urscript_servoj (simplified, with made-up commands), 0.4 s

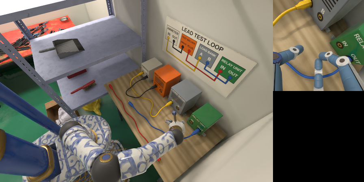R joints 74 60 61 93 -26 31 41, 609 -224 919, 55 30 -78, 48 -88 1, 27, tips 0 -45 147, 8 5 146, -9 5 147. Torso joints 528. Base. Camera 246 -379 1708, 29 54 -79, 85 -52 -5
servoj([1.2964, 1.0415, 1.0561, 1.6193, -0.4474, 0.5486, 0.7133])
rq_move(206)
set_thumb([0.000, -0.045, 0.147])
set_index([0.008, 0.005, 0.146])
set_middle([-0.009, 0.005, 0.147])
set_torso([0.528])
set_base([0.000, 0.000, 0.0000])

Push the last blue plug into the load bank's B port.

servoj([1.3198, 1.0807, 1.1581, 1.7298, -0.4534, 0.6550, 0.5183])
set_thumb([0.000, -0.045, 0.146])
set_base([0.000, 0.000, -0.0002])
